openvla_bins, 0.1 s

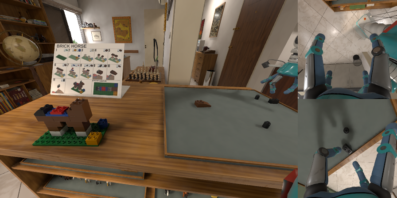R 601 -35 488, -1 88 47, 100 3 -5, 44, tips 0 -28 123, 97 0 108, 0 29 123, -96 0 108. L -399 -146 -180, 1 89 46, 82 -27 51, 126, tips 0 73 123, 73 0 123, 0 -73 123, -73 0 123. Base. Head -35 28. Camera 1095, 0 -89 -46

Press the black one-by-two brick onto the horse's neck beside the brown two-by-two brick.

128 128 128 128 128 128 88 128 128 128 128 128 128 128 128 128 128 128 128 128 128 128 128 128 128 255 128 128 128 128 128 128 128 128 128 128 128 128 128 128 128 128 128
